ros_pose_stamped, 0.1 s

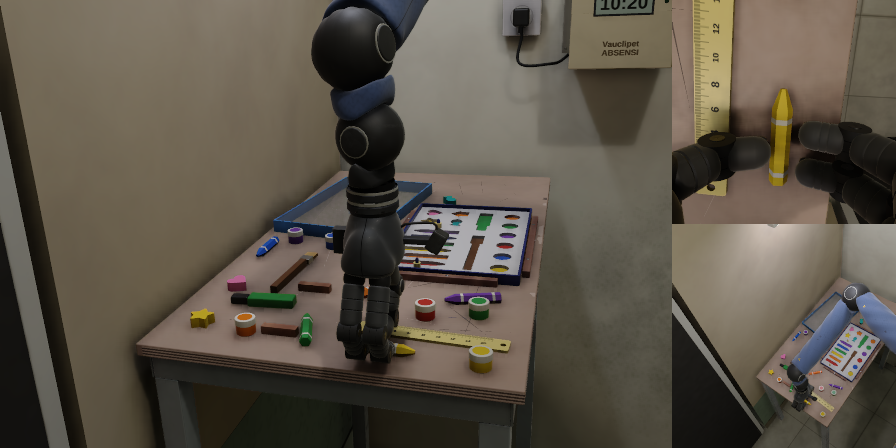R 658 -124 12, -1 -1 -100, 3 100 -1, 18, tips 0 -21 159, 15 20 160, -15 20 160. Base. Camera 464 622 437, 29 -90 -32, -96 -29 -5
pose: {position: {x: 0.6583, y: -0.1236, z: 0.0122}, orientation: {x: -0.013, y: -1.000, z: 0.003, w: 0.004}}
gripper: {position: 0.0185}
thumb: {thumb_x: 0.0000, thumb_y: -0.0213, thumb_z: 0.1588}
index: {index_x: 0.0152, index_y: 0.0197, index_z: 0.1603}
middle: {middle_x: -0.0152, middle_y: 0.0197, middle_z: 0.1603}
base: {forward: 0.0000, left: 0.0000, turn_left: 0.000}

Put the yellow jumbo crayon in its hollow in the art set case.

pose: {position: {x: 0.6586, y: -0.1240, z: 0.0048}, orientation: {x: -0.014, y: -1.000, z: 0.003, w: 0.002}}
gripper: {position: 0.0090}
thumb: {thumb_x: 0.0000, thumb_y: -0.0163, thumb_z: 0.1588}
index: {index_x: 0.0152, index_y: 0.0147, index_z: 0.1603}
middle: {middle_x: -0.0152, middle_y: 0.0147, middle_z: 0.1603}
